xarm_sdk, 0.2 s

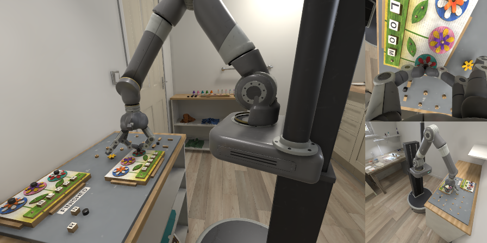R 498 148 56, 1 0 -100, 82 57 1, 0, tips 0 -15 154, 30 120 161, 0 8 156, -30 118 162. Base. Camera -38 593 401, 52 -79 -32, -84 -54 -5
arm.set_servo_cartesian([498.3, 147.8, 56.4, 179.4, 0.1, 124.7])
arm.set_gripper_position(1)
arm.move_thumb(0.0, -15.4, 154.3)
arm.move_index(30.3, 120.0, 161.2)
arm.move_middle(0.0, 8.0, 156.1)
arm.move_ring(-30.3, 118.4, 162.5)
base.move(0.0, 0.0, 0.0)

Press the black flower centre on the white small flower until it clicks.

arm.set_servo_cartesian([497.8, 147.5, 36.8, 180.2, 0.3, 124.7])
arm.set_gripper_position(0)
arm.move_thumb(0.0, -12.1, 156.0)
arm.move_index(30.3, 121.7, 158.7)
arm.move_middle(0.0, 3.2, 157.0)
arm.move_ring(-30.3, 120.9, 160.0)
base.move(0.1, 0.0, 0.0)
